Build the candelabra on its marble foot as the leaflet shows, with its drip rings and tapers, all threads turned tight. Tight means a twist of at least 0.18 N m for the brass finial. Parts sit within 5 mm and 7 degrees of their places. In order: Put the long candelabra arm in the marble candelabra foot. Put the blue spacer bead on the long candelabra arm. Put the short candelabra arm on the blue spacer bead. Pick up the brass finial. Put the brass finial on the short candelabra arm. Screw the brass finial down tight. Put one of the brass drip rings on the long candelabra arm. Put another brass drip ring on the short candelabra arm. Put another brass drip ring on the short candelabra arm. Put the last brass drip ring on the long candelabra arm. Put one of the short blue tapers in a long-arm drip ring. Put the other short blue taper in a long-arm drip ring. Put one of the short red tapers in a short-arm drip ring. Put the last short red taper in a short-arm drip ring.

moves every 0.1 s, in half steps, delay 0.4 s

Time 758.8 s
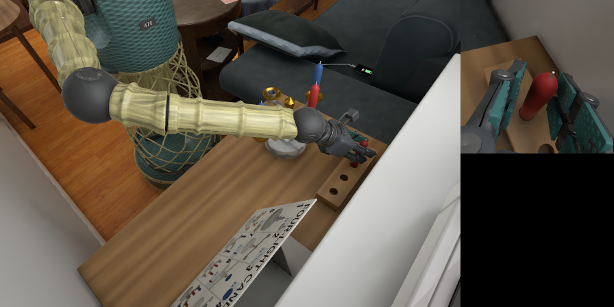C553 R581659368577563511515500401036e421590362

hold
hold
hold
hold
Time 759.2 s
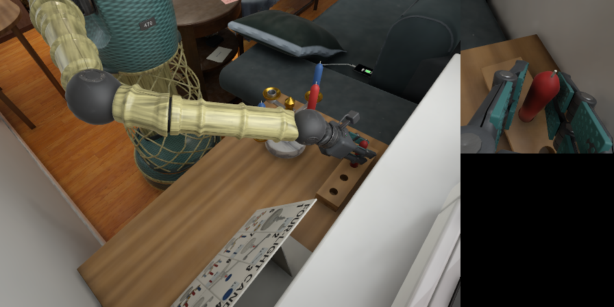C553 R581660368577563511515500401021e421591362

R500484500
R500466500
R500446500
R498436502
R494428501e488446495
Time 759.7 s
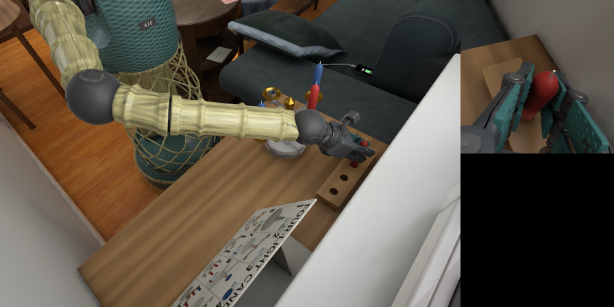C553 R581660368577563511515500401020e421591362

R486422501e479442492
R474412502500502500500
R464406503
R458400502500504500500
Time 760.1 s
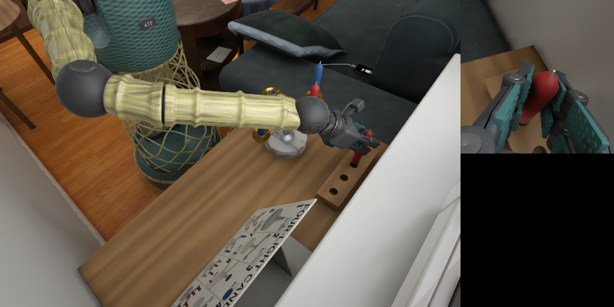C553 R580646368577563511514500401020e419581361

R454400502
R454398504502504502500
R454398504502504502500
R454400504
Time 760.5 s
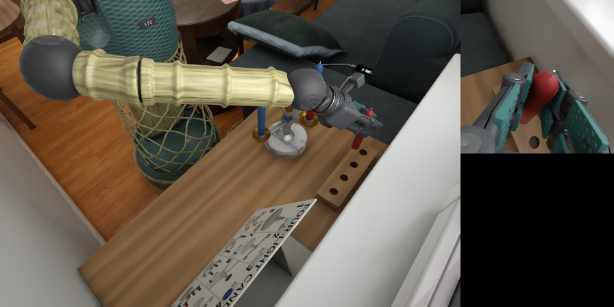C553 R574628369577563510513500401020e414570358

R454400502500502500500
R452404504500504502500
R451410512500504502500
R442430527500504500500e441438509
